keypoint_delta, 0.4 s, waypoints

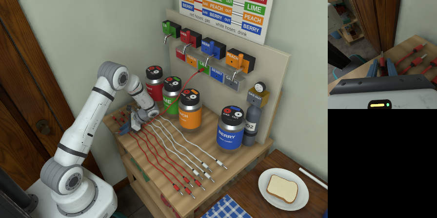R -319 950 884, -81 58 -10, -12 1 99, 25. Base. Camera 966, -6 67 74, 100 9 0

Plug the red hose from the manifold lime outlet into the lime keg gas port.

R500500500497501525503500475 B500500500
